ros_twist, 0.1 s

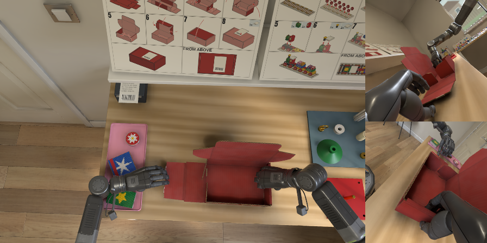R 561 -74 28, 1 -9 -100, 1 100 -9, 5, tips 14 36 124, 21 54 124, 4 56 124, -12 58 122, -27 58 109. L 510 311 33, 24 -66 -71, -24 67 -70, 36, tips 15 -21 124, 21 -72 125, 4 -72 125, -12 -73 121, -28 -75 109. Base. Camera 369 202 1163, 33 6 -94, 16 -99 -1

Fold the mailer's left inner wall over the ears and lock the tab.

right_twist: {linear: {x: 0.000, y: 0.000, z: 0.000}, angular: {x: 0.00, y: 0.00, z: 0.00}}
right_gripper: {position: 0.000}
right_thumb: {thumb_x: 0.000, thumb_y: 0.000, thumb_z: 0.000}
right_index: {index_x: 0.000, index_y: 0.000, index_z: 0.000}
right_middle: {middle_x: 0.000, middle_y: 0.000, middle_z: 0.000}
right_ring: {ring_x: 0.000, ring_y: 0.000, ring_z: 0.000}
right_little: {little_x: 0.000, little_y: 0.000, little_z: 0.000}
left_twist: {linear: {x: 0.007, y: -0.110, z: -0.003}, angular: {x: 0.00, y: 0.00, z: 0.00}}
left_gripper: {position: 0.031}
left_thumb: {thumb_x: 0.000, thumb_y: 0.030, thumb_z: 0.010}
left_index: {index_x: 0.000, index_y: 0.000, index_z: 0.000}
left_middle: {middle_x: 0.000, middle_y: 0.010, middle_z: 0.000}
left_ring: {ring_x: 0.000, ring_y: 0.012, ring_z: 0.000}
left_little: {little_x: 0.000, little_y: 0.021, little_z: 0.000}
cmd_vel: {linear: {x: 0.000, y: 0.000}, angular: {z: 0.00}}
